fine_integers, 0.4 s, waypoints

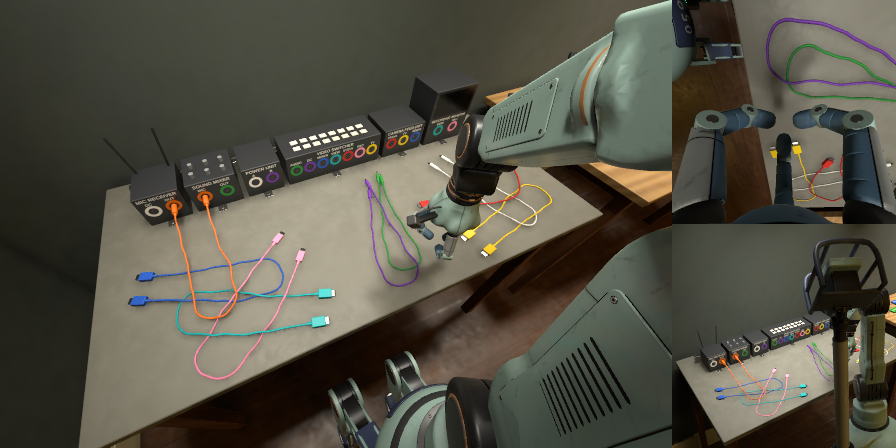R 256 -151 105, 0 0 -100, 85 -53 0, 23, tips 0 -19 133, 17 10 133, -17 10 133. Base. Camera 49 179 589, 56 -25 -79, -41 -91 0
25612,-15126,10474,27429,15238,8,2257,0,-1897,13308,1687,970,13254,-1686,964,13270,0,0,0

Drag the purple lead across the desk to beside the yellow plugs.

25628,-15064,10493,27417,15246,5,2281,0,-1890,13307,1696,975,13247,-1691,976,13263,141,3631,0
